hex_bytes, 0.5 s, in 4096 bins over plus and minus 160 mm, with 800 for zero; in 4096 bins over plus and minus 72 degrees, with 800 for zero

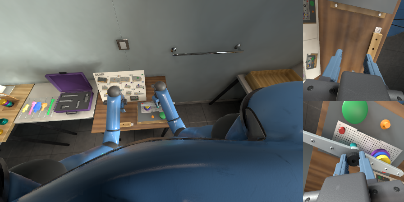R 53 755 380, 0 100 0, -77 0 -63, 26. L -218 734 328, 0 100 0, 8 0 -100, 49. Base. Camera 905, 0 88 47, 100 0 0

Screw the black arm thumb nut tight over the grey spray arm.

8008008007FF8008009AD8008008008008008007B1800800800
